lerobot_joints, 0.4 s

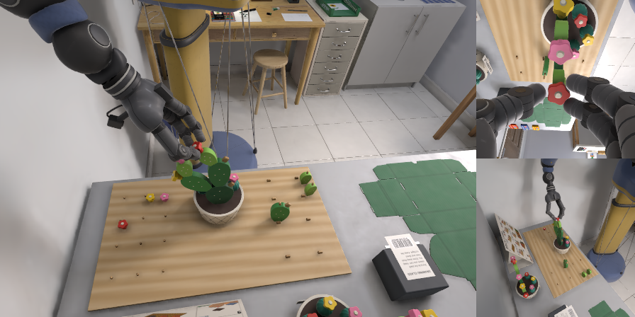R joints 133 51 96 118 75 12 -9, 220 -761 324, 49 22 -84, -40 92 0, 21, tips 0 -23 176, 15 21 178, -15 21 178. Torso joints 894. Base. Camera 411 -1126 740, -15 65 -75, 96 28 4
{"j1.pos": 133.0, "j2.pos": 51.1, "j3.pos": 95.6, "j4.pos": 117.9, "j5.pos": 75.2, "j6.pos": 11.8, "j7.pos": -8.7, "grip.pos": 14, "thumb_x.pos": 0.0, "thumb_y.pos": -22.8, "thumb_z.pos": 176.2, "index_x.pos": 15.2, "index_y.pos": 21.0, "index_z.pos": 178.0, "middle_x.pos": -15.2, "middle_y.pos": 20.6, "middle_z.pos": 178.0, "t1.pos": 894.0, "forward.pos": 0.0, "left.pos": 0.0, "turn_left.pos": 0.0}

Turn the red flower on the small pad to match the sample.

{"j1.pos": 133.0, "j2.pos": 51.1, "j3.pos": 95.6, "j4.pos": 117.9, "j5.pos": 75.2, "j6.pos": 11.8, "j7.pos": -8.7, "grip.pos": 0, "thumb_x.pos": 0.0, "thumb_y.pos": -9.7, "thumb_z.pos": 171.8, "index_x.pos": 15.2, "index_y.pos": 9.7, "index_z.pos": 174.5, "middle_x.pos": -15.2, "middle_y.pos": 9.6, "middle_z.pos": 174.5, "t1.pos": 894.0, "forward.pos": 0.0, "left.pos": 0.0, "turn_left.pos": 0.0}
